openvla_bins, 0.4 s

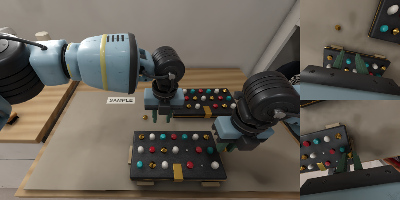R 218 138 399, 1 70 72, 100 -1 0, 18. L 40 65 473, 0 70 72, 100 1 -1, 34. Base. Head 0 46. Camera 476, 0 -70 -72

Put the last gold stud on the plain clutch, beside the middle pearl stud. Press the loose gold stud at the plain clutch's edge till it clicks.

89 144 114 128 128 128 0 88 105 166 128 128 128 79 128 128 128 128 128
